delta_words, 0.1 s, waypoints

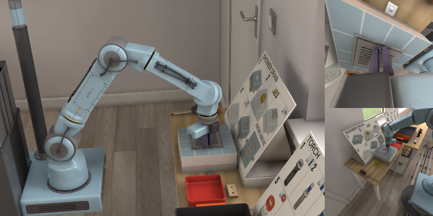R 106 990 1501, 1 100 1, -79 1 -61, 7. Base. Camera 1078, -3 49 87, 100 5 0

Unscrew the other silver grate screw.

R left 2 ccw 15 close 7 B500500500
